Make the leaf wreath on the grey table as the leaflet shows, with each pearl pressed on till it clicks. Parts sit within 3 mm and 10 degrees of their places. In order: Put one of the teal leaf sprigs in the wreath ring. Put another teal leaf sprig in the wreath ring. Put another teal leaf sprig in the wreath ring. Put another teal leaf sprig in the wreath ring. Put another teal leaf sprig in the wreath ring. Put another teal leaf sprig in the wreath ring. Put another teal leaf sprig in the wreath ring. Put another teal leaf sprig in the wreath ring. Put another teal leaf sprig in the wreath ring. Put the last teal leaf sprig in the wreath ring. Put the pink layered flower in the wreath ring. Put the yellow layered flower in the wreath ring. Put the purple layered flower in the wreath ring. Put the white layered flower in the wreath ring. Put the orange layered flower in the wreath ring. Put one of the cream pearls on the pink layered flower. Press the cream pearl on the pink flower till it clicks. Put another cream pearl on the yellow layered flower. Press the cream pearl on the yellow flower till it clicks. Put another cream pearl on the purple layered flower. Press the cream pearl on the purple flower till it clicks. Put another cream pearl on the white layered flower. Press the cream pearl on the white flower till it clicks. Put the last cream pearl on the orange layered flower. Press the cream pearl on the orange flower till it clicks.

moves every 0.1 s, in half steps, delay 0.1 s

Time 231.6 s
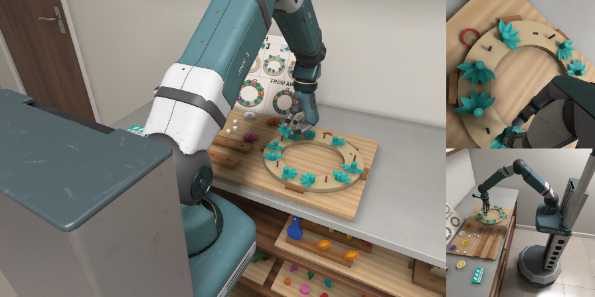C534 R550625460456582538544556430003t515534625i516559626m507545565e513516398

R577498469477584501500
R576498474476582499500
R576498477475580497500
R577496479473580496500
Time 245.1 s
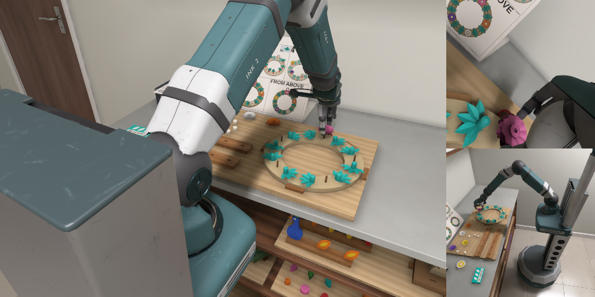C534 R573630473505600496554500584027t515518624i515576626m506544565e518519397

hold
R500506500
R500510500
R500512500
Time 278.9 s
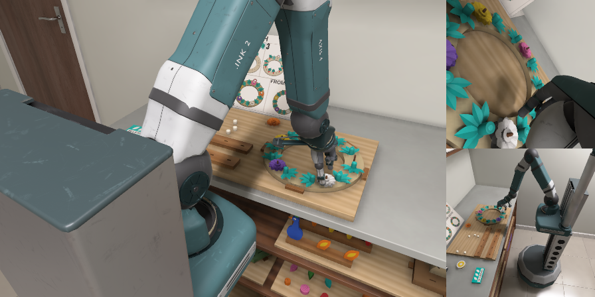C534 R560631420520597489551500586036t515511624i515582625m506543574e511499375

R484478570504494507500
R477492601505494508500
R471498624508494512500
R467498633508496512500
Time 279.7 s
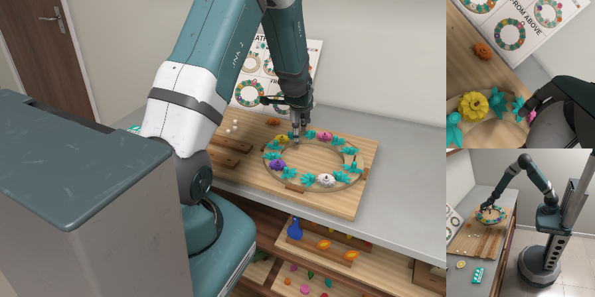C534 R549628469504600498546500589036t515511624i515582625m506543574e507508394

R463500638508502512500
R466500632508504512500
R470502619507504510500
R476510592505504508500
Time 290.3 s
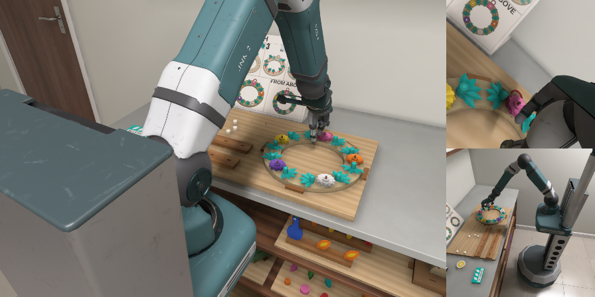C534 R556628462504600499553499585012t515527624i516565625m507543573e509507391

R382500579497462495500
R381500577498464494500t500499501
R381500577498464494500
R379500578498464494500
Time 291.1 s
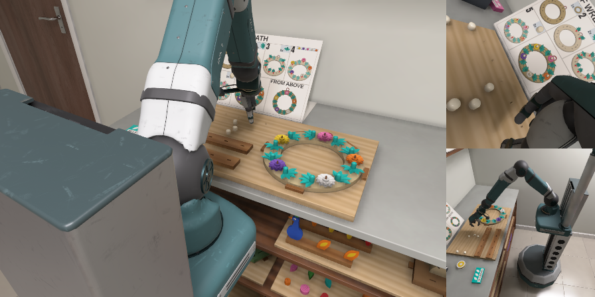C534 R509628494515599499503500600014t515526625i515568625m507543575e490513405

R467534519502492499500
R487532509
R494522502500498500500
R497512499
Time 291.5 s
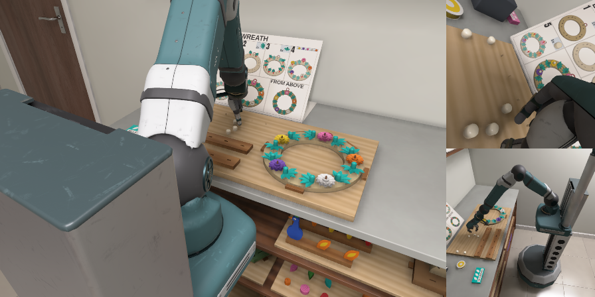C534 R505634496516599500499500600014t515526625i515568625m507543575e489517409

R498506501
hold
R500502500
hold
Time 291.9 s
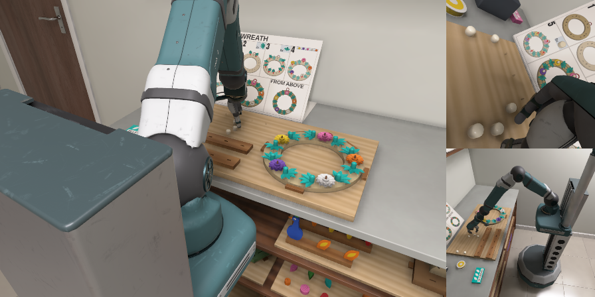C534 R505636496516599500498500600014t515526625i515568625m507543575e489518409

hold
hold
R493502500
R487506499500498500500
R486510500
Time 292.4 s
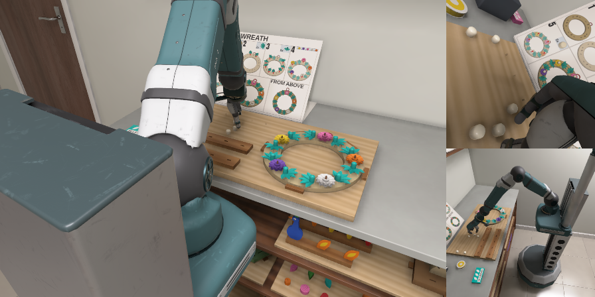C534 R504636496516599500498500600014t515526625i515568625m507543575e489518409

R488514500500498500500
R494518499
R499518498
R500514500
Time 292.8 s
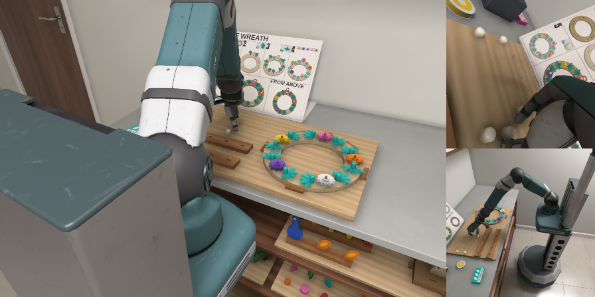C534 R502640496516599500497500600014t515526625i515568625m507543575e488520411

R500510500
hold
hold
Rt500507500i500496500
hold
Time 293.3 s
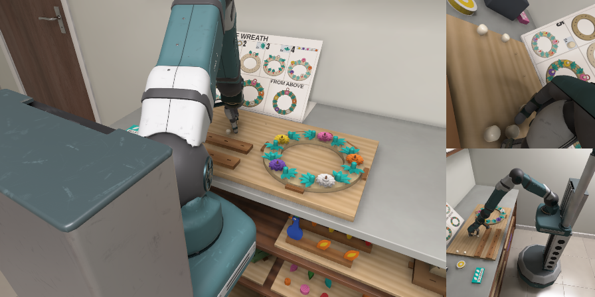C534 R502641496516599500497500600014t515526625i515568625m507543575e488521411

Ri500495500
Rt500507499i500495500
Rt500506499i500495500
Rt500506500i500495500
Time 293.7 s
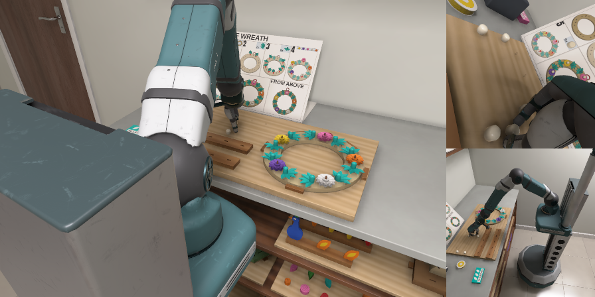C534 R502641496516599500497500600004t515533625i515562626m507543575e488521411

Rt501503499i501497499m500500499
R500502500t501507498i501493498m500500497
hold
Rt501509498i501492498m500500497
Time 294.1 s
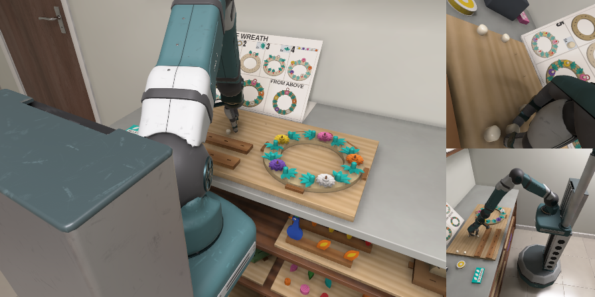C534 R502641496516599500497500600003t515534625i515561626m507543573e488521411

Rt501508498m500500497
hold
Rm500500497
R500500500
R500494500m500500497
R500484500
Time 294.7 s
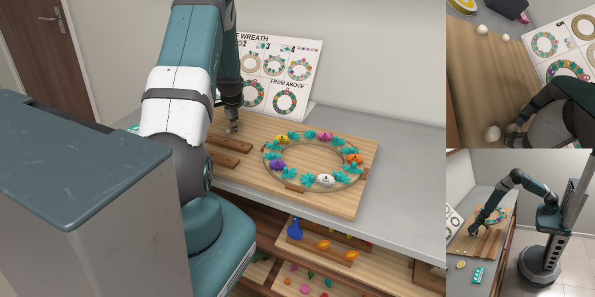C534 R502641496516599500497500600002t515535625i515561626m507544568e488521411

R500466500m500500497
R504452499
R517450494500504500500
R537456488500508500500
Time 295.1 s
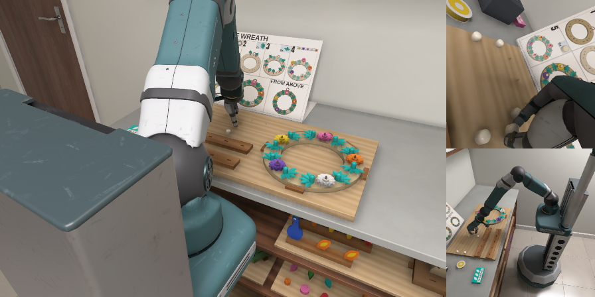C534 R503633496516599501497500600002t515535625i515561626m507544565e488515407

R568472480500514500500
R596486471500518500500
R616498463500522500500
R626504459500524500500
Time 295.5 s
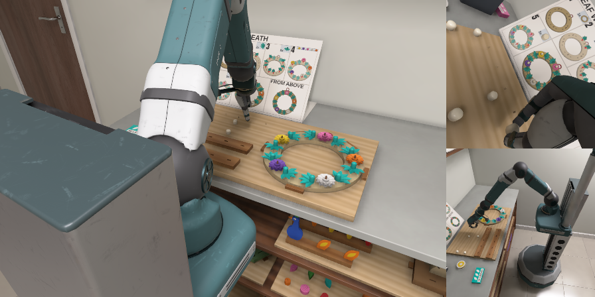C534 R518628491516599499508500600002t515535625i515561626m507544565e495512403

R632506457500524500500
R632504457499524498500
R632504457500524500500
R632504457500524500500
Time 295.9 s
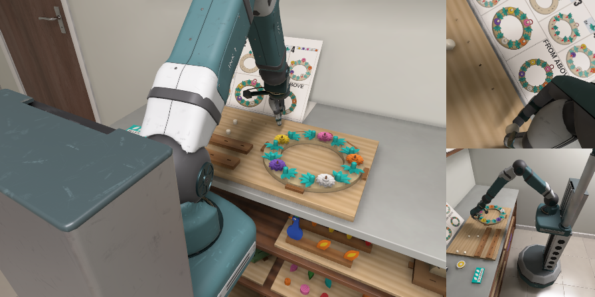C534 R545629482515599496526500597002t515535625i515561626m507544565e506514400

R623504458500522500500
R607504464499518498500
R578502473499512498500
R547502484500508500500
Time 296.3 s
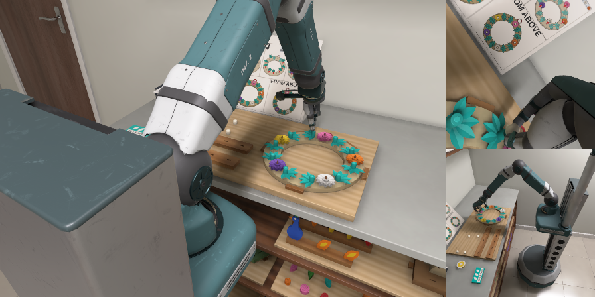C534 R570630474514599493541501591002t515535625i515561626m507544565e516518397

R523500492
R511500495
R508500497
R503500498502500499500
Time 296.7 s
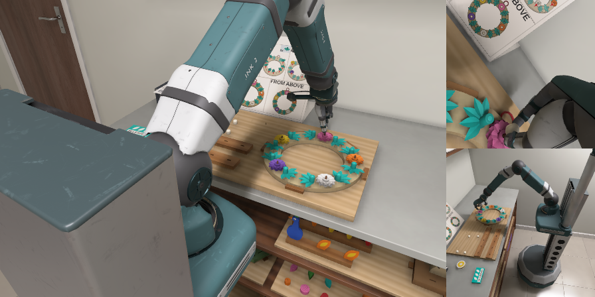C534 R573630473514599493542500591002t515535625i515561626m507544565e517518397

R502500499
R500500500500500500500
hold
R500500500
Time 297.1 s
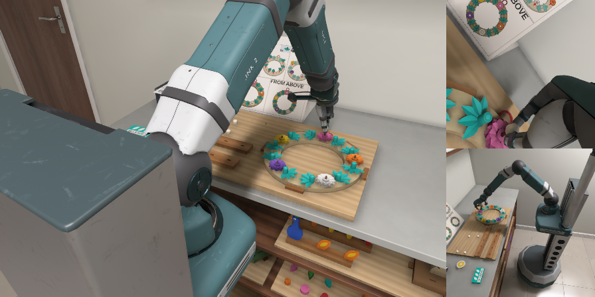C534 R573630473515599493543500591002t515535625i515561626m507544565e517518397

hold
R501502497
R501506497
R502510499
R502510499
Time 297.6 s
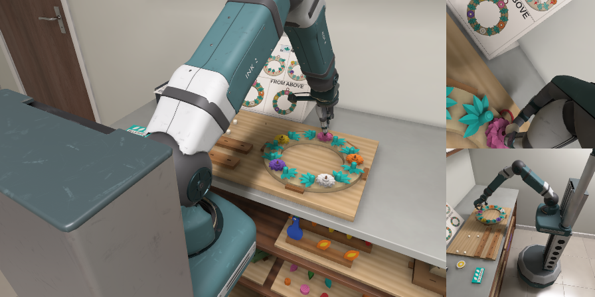C534 R573631473515599493543500590002t515535625i515561626m507544565e518519397

R500510500
R500510500
R500508500
R500504500
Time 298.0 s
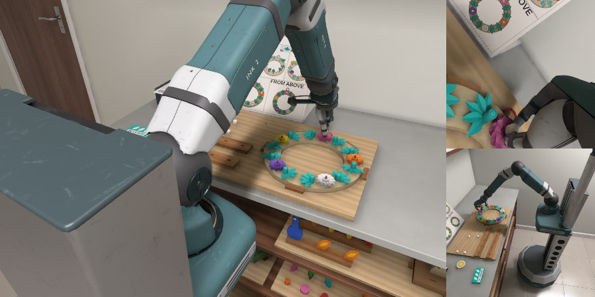C534 R573633473515599493543500590002t515535625i515561626m507544565e518520398

R500502500
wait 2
Rt500504499i501496499
Rt500501500i500501500
Rt500498500i500502500
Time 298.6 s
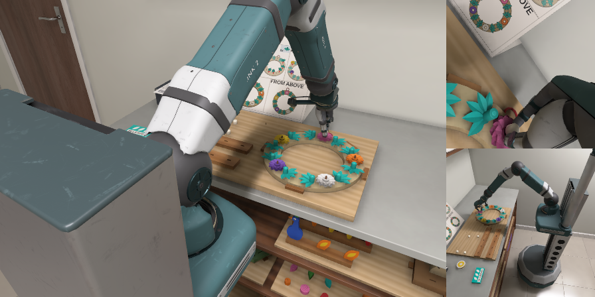C534 R573634473515599493543500590003t515534625i516562626m507544565e518520398

Rt500496500i499504500
Rt500496500
Rt500496500m500500501
Ri500500499m500499503
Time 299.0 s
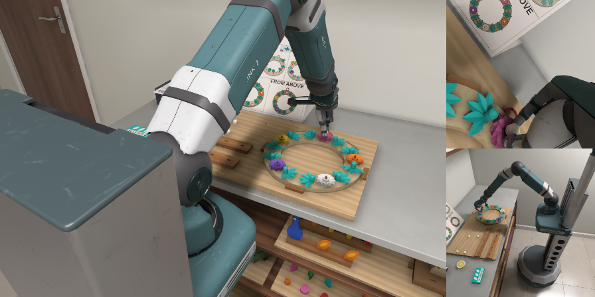C534 R573634473515599493543500590009t515531625i515565626m507544565e518520398

Ri500499500m500498504
Rt500500499i500499500m499500506
Ri500499500
R500496500m500501504
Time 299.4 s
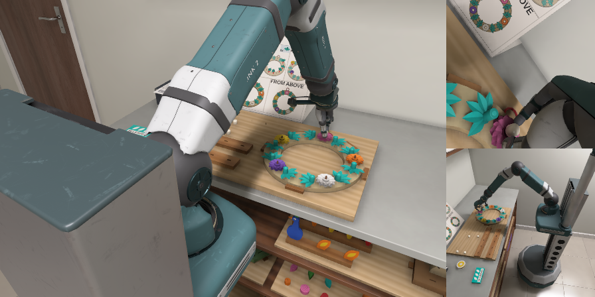C534 R573634473515599493543500590009t515529625i515565626m506542570e518520398

R500490500m500500502
R502484499503508505500m500500502
R503480498508520512500m500501502
R504480499511528517500
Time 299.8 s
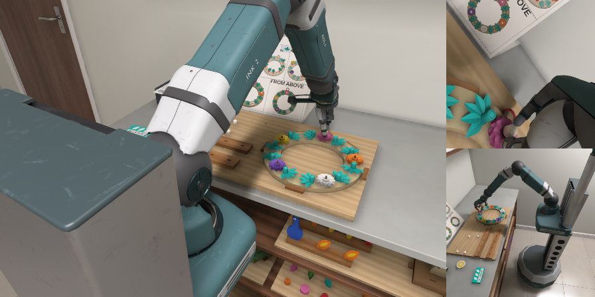C534 R573631473512599494546500589009t515529624i515564625m506543573e518519397

R503486501512530518500
R503492501509522513500
R502496499504510507500
hold
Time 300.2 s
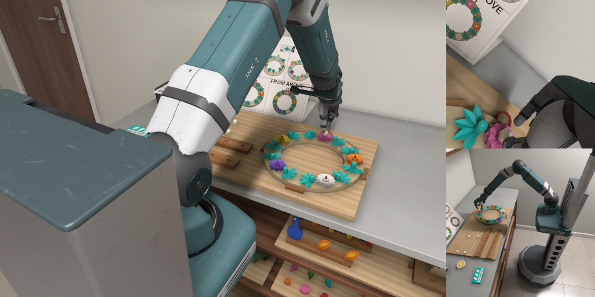C534 R574629473501600500561499579009t515529624i515564625m507544574e518518396

hold
hold
Rt500504500i500495500
hold
Ri501495500
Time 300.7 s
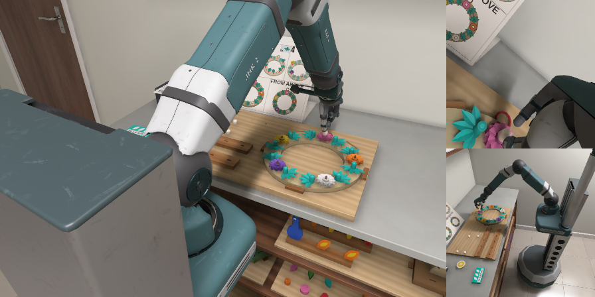C534 R574629473500600500562499579005t515532624i515561626m507544574e518518396

Rt500503500i501494500
Rt500503500i501495500
Rt500503500i500494500
Rt500504500i500494499
